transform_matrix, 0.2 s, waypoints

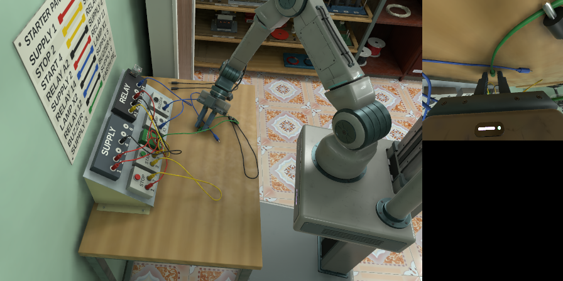R 512 -123 818, 31 67 -68, -91 42 -1, 21. Base. Camera 366 653 1692, 9 -63 -77, -98 -20 6
matrix: -0.278 -0.909 0.309 0.512 -0.618 0.416 0.667 -0.123 -0.735 -0.006 -0.678 0.818; gripper: 0.021
base: 0.000 0.000 0.000

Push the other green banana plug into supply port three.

matrix: -0.279 -0.909 0.310 0.512 -0.619 0.417 0.666 -0.123 -0.735 -0.006 -0.679 0.812
